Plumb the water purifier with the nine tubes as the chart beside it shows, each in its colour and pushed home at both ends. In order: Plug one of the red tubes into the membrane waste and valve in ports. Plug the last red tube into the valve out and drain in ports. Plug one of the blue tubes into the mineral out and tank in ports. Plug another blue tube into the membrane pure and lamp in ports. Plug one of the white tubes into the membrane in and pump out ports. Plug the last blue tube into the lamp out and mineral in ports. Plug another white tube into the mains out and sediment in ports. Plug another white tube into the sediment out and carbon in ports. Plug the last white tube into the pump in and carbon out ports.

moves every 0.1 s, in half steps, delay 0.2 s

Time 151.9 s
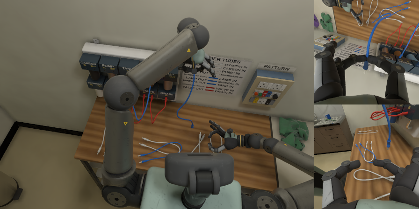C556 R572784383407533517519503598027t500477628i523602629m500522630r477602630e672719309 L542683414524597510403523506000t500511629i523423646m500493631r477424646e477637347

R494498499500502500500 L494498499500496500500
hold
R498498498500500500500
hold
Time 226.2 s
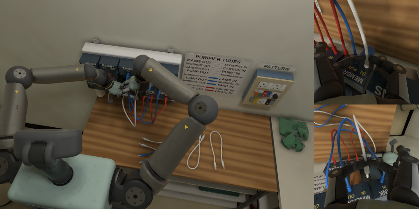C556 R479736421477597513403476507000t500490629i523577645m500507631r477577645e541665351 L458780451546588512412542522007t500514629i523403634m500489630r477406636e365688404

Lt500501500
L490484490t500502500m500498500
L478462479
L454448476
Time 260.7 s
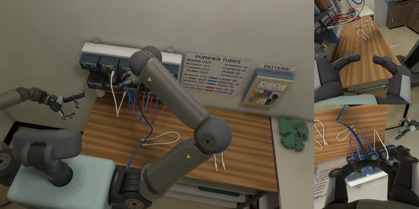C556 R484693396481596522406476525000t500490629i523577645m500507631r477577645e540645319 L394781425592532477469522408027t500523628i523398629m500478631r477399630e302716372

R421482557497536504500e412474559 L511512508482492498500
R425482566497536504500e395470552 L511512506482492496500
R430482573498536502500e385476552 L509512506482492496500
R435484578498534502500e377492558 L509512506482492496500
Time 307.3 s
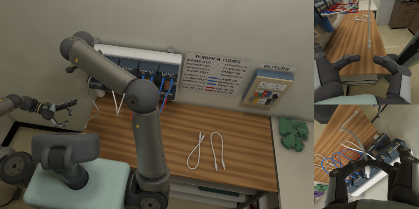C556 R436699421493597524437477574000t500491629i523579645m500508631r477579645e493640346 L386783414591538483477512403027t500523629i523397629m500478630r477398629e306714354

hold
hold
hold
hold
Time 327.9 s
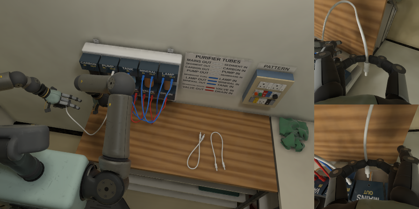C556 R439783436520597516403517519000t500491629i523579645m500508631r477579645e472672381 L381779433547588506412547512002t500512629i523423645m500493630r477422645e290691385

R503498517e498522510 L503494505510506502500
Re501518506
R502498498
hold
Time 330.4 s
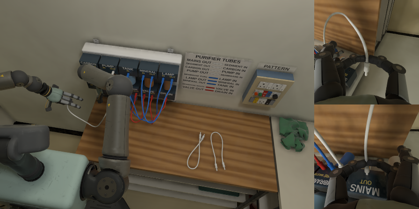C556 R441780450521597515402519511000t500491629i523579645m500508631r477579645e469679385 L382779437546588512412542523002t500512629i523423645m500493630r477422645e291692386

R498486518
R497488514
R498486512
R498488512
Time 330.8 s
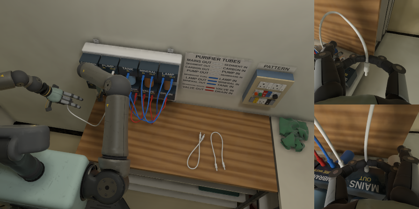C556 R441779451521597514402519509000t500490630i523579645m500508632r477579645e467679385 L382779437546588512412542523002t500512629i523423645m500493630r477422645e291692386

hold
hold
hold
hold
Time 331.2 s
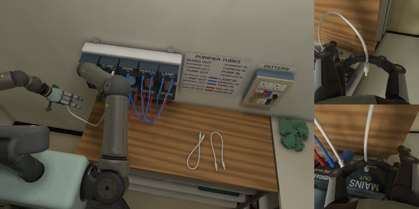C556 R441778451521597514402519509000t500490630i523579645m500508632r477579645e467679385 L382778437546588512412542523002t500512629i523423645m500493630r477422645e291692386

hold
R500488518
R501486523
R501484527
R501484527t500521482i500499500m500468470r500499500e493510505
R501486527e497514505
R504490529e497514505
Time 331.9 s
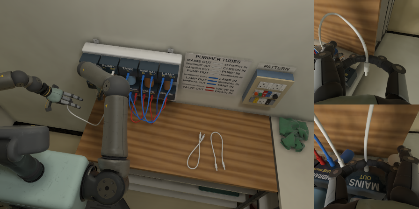C556 R441778452520597513402519509000t500490630i523579645m500507632r477579645e466680386 L382778437545588512412542523002t500512629i523423645m500493630r477422645e291692386

R504494531
R505496534
hold
R504494529
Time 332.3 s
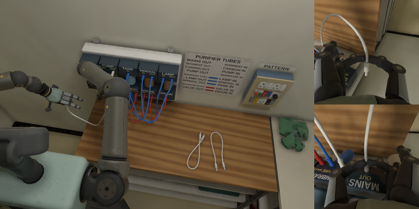C556 R441779452520597513402519509000t500490630i523578645m500507632r477578645e466683387 L382778436546588512412542523002t500512629i523423645m500493630r477422645e291692386

R501496513
R499496494
R498496489
hold
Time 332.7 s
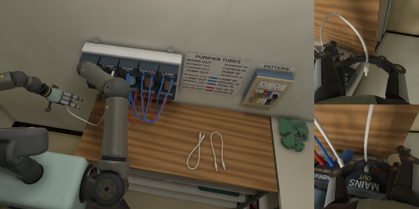C556 R441779452521597515402519510000t500490630i523578645m500507632r477578645e467683386 L382778436546588512412542523002t500512629i523423645m500493630r477422645e292692386

hold
hold
hold
hold
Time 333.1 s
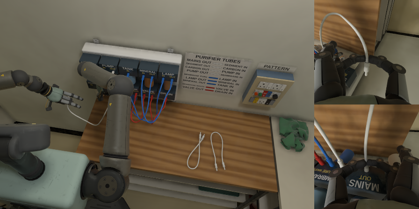C556 R441779452520597516402519509000t500490630i523578645m500507632r477578645e469681386 L382779437546588512412542523002t500512629i523423645m500493630r477422645e291692386

hold
R501496494500500500500
hold
hold
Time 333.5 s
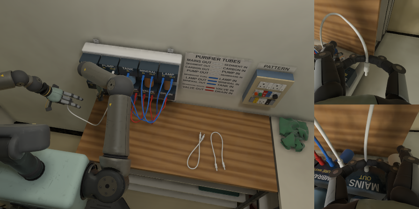C556 R441779452520597516402519509000t500490630i523578645m500507632r477578645e469681386 L382779437546588512412542523002t500512629i523423645m500493630r477422645e291692386

hold
Rm500468470
Rt500517486i500505498m500473477r500504498
Rt500506494i500512494m500488490r500515492
Rt500496499i500518490m500504498r500523486
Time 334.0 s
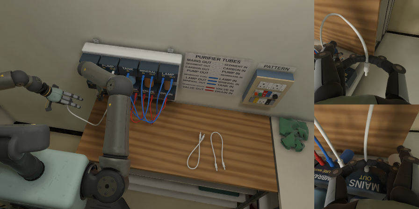C556 R441779452520597515402519510000t500490630i523578645m500507632r477578645e469681386 L382779437546588512412542523002t500512629i523423645m500493630r477422645e291692386

R501498494t500493500m500507499r500517489
Rt500494499i500513491m500508499r500511491
Rm500506500
Rt500498500m500502500
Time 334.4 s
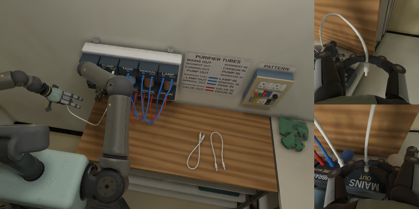C556 R441779452521597515402519509008t500486629i523596635m500511630r477599633e469681386 L382779437546588512412542523002t500512629i523423645m500493630r477422645e291692386

R500498498i500504496
R495480487t500498500m500502500
R488456471
R484448448i500504496
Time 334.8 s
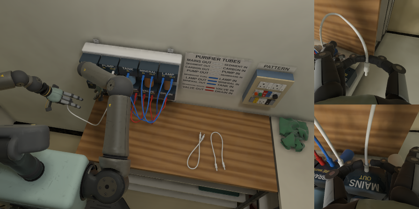C556 R441778452521597515402519509014t500483629i523600631m500515630r477602629e469681386 L382779437546588512412542523002t500512629i523423645m500493630r477422645e291692386

R483450423502500502500i500504496
R473456415500500508500
R462456418501502515500e534466476
R454456425500504520500
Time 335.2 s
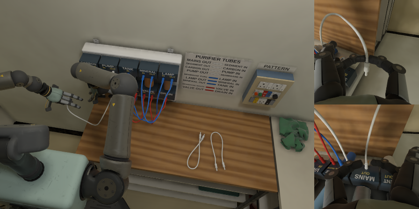C556 R437768439519597517402518509017t500482629i523600632m500517630r477602629e474674382 L382779437546588512412542523002t500512629i523423645m500493630r477422645e291692386

R452452427499504524500
R476446428501502525500 L490500478
R511442427501502525500 L481504453500498500500
R543442431500502520500 L501508437498496500500
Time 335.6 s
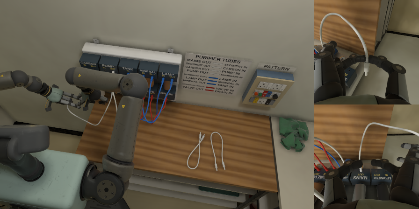C556 R427758423504598517401502511018t500482629i523600632m500517630r477602629e484667377 L382779437546588512412542523002t500512629i523423645m500493630r477422645e291692386

R564446438501502516500e603492436 L532512435496494499500
R578452449501502516500e605500426 L564512468496496499500m500517489
R583456456499502516500e602514421 L590508511498498500500t500487492m500520486
R589462466498502518500e597526416 L598508539498498500500t500489494m500517489r500502501
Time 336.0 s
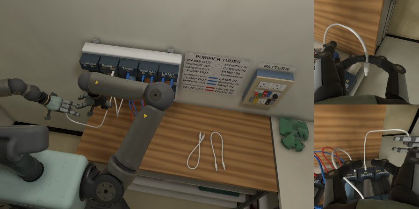C556 R436746409490598519402488513018t500482629i523600632m500517630r477602629e506664364 L384781424546588512412543519002t500512629i523423645m500493630r477422645e287694383

R594464473500502518500 L595506553498498500500t500487492m500520486r500501500
R595468475500502518500 L576504567498498500500t500485490m500523483e585500551
R595470477500502520500 L557506579t500487492m500520486e579506541
R577478483501502516500 L531504574t500486490m500523483e556506526
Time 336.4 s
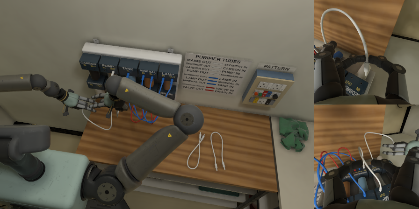C556 R456738402477595519404474514018t500482629i523600632m500517630r477602629e529670345 L405783434545589511411543517001t500512629i523423645m500493630r477423645e305693397

R553484491502502511500 L513502556t500485490e536506516
R524490495501502506500 L502500531t500487492i500501500m500521486r500501501e519502508
R507494497 L498500512t500491494i500501501m500516490e505502503
hold
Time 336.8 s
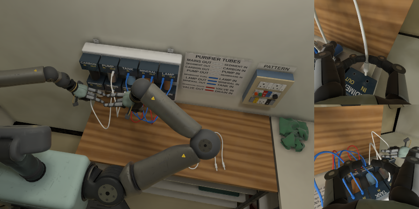C556 R471734399466592521409462515018t500482629i523600632m500517630r477602629e542680328 L412784449545588511411543517001t500512628i523423645m500493630r477423645e318693403

hold
Li500500499r500499499
hold
hold
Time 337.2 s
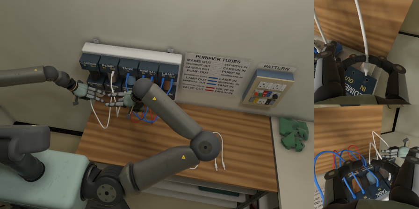C556 R471734399465592520409462515018t500482629i523600632m500517630r477602629e543681327 L411784450546588511412544517002t500512629i523424646m500493630r477424646e319693403

hold
R496498499 L496498499
R494498499 L496498501
R496498499
hold
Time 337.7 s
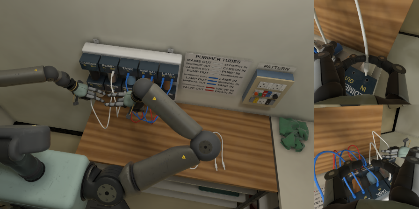C556 R472734399465592520409462515018t500482629i523600632m500517630r477602629e543680327 L411784450546588511412544517002t500512629i523423645m500493630r477423645e319693403

hold
L496496511
L495494523
L497496524
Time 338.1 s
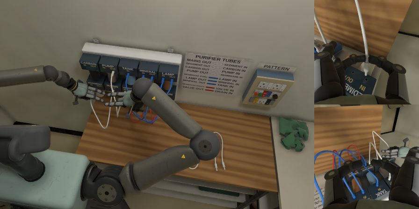C556 R471734399465592520409462515018t500482629i523600632m500517630r477602629e543680327 L411784450546588511412544517002t500512629i523423645m500493630r477423645e319693403

L499500514
L502500511
L502498509
L497492505502502498500
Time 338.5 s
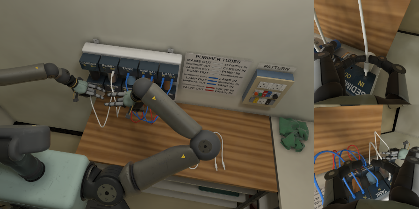C556 R471734400465592520409462515018t500482629i523600632m500517630r477602629e543680327 L411784455546588511412544517002t500512629i523423645m500493630r477423645e320694404

L493484503504504499500
L491480504506504501500t500489494i500499500m500517489
L492480507504504501500t500487492m500520486
L498482512t500485490m500523483
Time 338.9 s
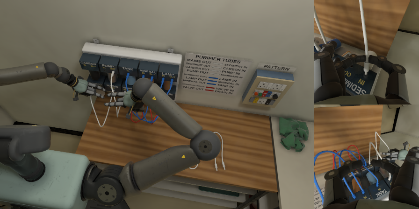C556 R471734399465592520409462515018t500482629i523600632m500517630r477602629e543680327 L411783456546588511412544519002t500512629i523423645m500493630r477423645e321694404

L499486516502502498500t500483489m500525480
L500488518t500482487m500528477
R498500500 L501490515t500480486m500530475
Lt500481486
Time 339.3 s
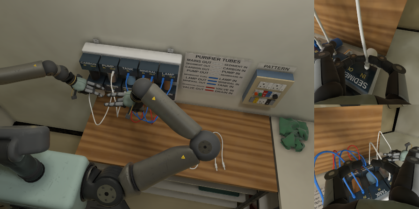C556 R471733399465592520409462515018t500482629i523600632m500517630r477602629e543680328 L410780457546588512412543521001t500512628i523422645m500493630r477423645e320692403

hold
hold
hold
L506496522
L508500528
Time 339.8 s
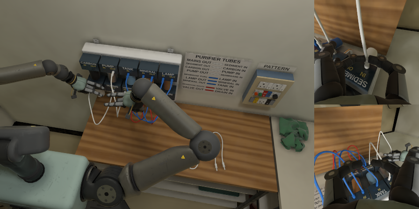C556 R471734399466592520409462515018t500482629i523600632m500517630r477602629e542680328 L410780458546588511412543522001t500512628i523422645m500493630r477423645e321692404

L508498530
L507496534
L503490533
L502484537
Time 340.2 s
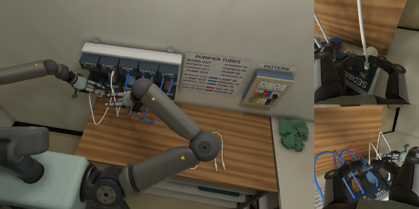C556 R471733399466592521409462515018t500482629i523600632m500517630r477602629e542680328 L410781459546588511412543521001t500511627i523422645m500493629r477423645e323693404

L500480541
L499478543
hold
L502482539
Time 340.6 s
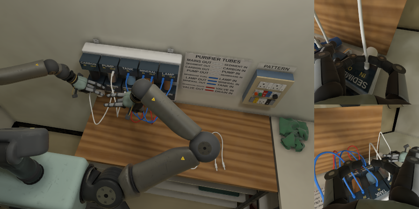C556 R471733398466592521409462515018t500482629i523600632m500517630r477602629e542680328 L410781459546588511412543521001t500511628i523422645m500493630r477423645e323693405

L499488514e502488498
L498494491
L499496487
hold
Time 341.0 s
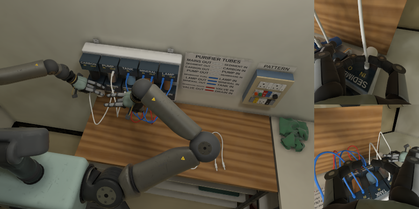C556 R471733399466592521409462515018t500482629i523600632m500517630r477602629e542680328 L410780459546588512412543521001t500511628i523422645m500493630r477423645e322693404

L498494489
hold
hold
hold
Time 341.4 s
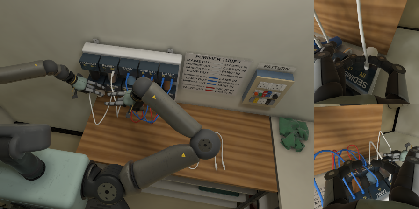C556 R471734400465592520409462515018t500482629i523600632m500517630r477602629e543680328 L410781459546588513412543521001t500511628i523422645m500493630r477423645e320692404

L500494502
L499490512
L499490514
L500492510
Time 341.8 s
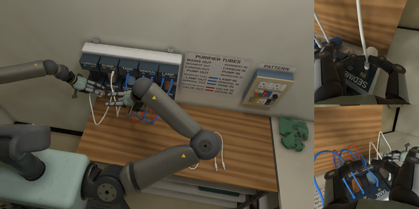C556 R471734400465592520409462515018t500482629i523600632m500517630r477602629e543680327 L410781459546588512412543522001t500511628i523422645m500493630r477423645e321692404

L499494504
L499496496
L499496496
hold
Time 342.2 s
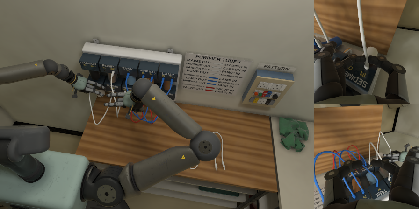C556 R471734399465592520409462515018t500482629i523600632m500517630r477602629e543680327 L410780459546588512412543522001t500511628i523422645m500493630r477423645e321692404

hold
hold
Lt500486491i500494497m500523483r500493497
Lt500496497i500484491m500507494r500486493
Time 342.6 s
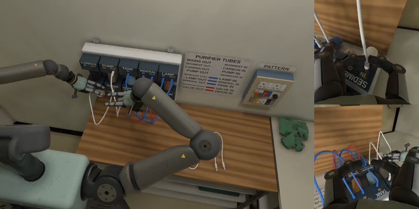C556 R471734400465592520409462515018t500482629i523600632m500517630r477602629e543680328 L410781459546588512412543522001t500512628i523422645m500493630r477423645e321692404

Lt500504500i500480488m500494500r500482489
Lt500504500i500483489m500492500
Lt500504501i500489491m500492501r500488491
Lt500503501i500494495m500495501
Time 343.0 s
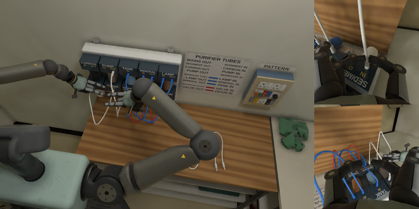C556 R471734399465592520409462515018t500482629i523600632m500517630r477602629e543680327 L410780459546588512412543522004t500513628i523409638m500492630r477410639e321692404

L498500498m500499501r500495496
L497496495t500502500m500499500r500497498
L484476488t500502500m500498500
L471452482
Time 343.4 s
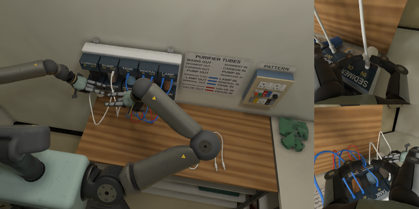C556 R471734399465592520409462515018t500482629i523600632m500517630r477602629e543680327 L410780459546588512412543522014t500517629i523397629m500485631r477399630e321692404

L457430471m500499500e459460471
L447420460
L437428448498500498500
L429444440495500493500
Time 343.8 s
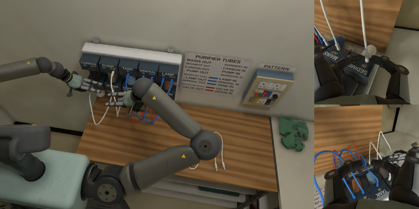C556 R471734400465592520409462515018t500482629i523600632m500517630r477602629e543680327 L405771455546588512413543522018t500518629i523397629m500483631r477397629e314687399

L422464435492498488500
L419480430493498486500
L418488426491500484500e408534421
L418490426491500484500e412538412
